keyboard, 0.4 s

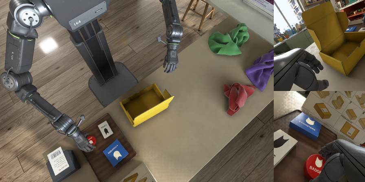R -313 918 86, 12 99 7, 49 0 -87, 74, tips 12 -4 105, 17 82 105, 4 83 105, -11 82 102, -23 83 89. L 117 813 473, -27 93 -25, -17 21 96, 24, tips 12 -21 104, 17 -57 105, 3 -57 105, -10 -58 102, -23 -60 92. Base. Camera 944, -5 92 38, 100 6 0

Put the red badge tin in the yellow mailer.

R> f1 x7 thumb 0 5 0 index 0 -6 1 middle 0 -5 0 ring 0 -5 0 little 0 -5 2
